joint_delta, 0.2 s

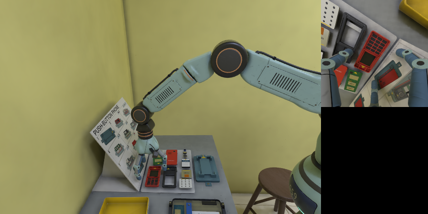R joints 10 50 71 1 51 -11, 589 -114 55, -1 -1 -100, 100 0 -1, 111, tips 0 -63 146, 55 32 147, -55 32 147. Torso joints 268. Base. Camera 449 570 573, 11 -93 -34, -99 -9 -6

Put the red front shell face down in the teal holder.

R501508492502503497501t500500500i500500500m499500500
